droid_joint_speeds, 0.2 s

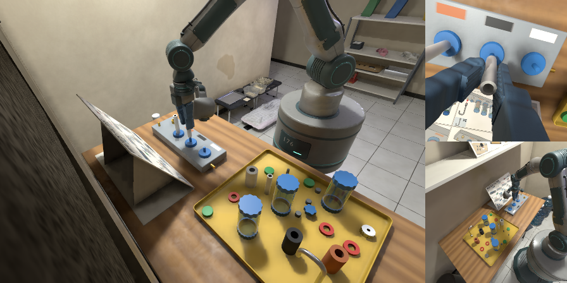R joints 24 31 99 0 50 -24, 539 -224 135, 0 0 -100, 0 100 0, 16. Torso joints 142. Base. Camera 857 328 569, -47 -61 -64, -77 63 -4

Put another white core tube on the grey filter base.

[0.00, 0.03, 0.02, 0.00, -0.05, 0.00, 1.00, 0.000, 0.000, 0.000, 0.00]
